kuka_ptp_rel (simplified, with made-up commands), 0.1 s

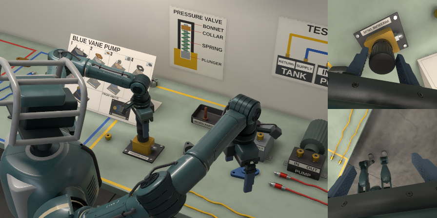R joints 137 27 -122 69 -49 99 -146, 504 -202 402, 0 0 -100, 0 -100 0, 110. L joints 112 78 -121 112 91 -80 -139, 388 384 107, 0 0 -100, -13 99 0, 54. Torso joints 423. Base. Camera 48 -1073 1363, 22 76 -61, 96 -29 -1

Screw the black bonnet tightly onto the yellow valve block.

L: PTP_REL {A1 -0.83, A2 0.13, A3 0.89, A4 0.07, A5 -0.15, A6 -0.12, A7 12.84}
